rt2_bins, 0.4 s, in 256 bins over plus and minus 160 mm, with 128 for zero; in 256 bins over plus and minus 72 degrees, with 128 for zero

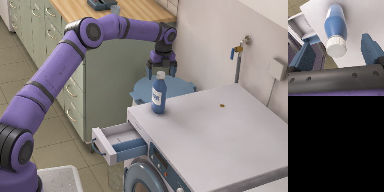R 739 -715 1036, 1 0 -100, 1 -100 0, 94. Camera -910 -92 2035, 80 -27 -53, -28 -96 6

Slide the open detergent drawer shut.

0 124 145 163 129 129 131 0
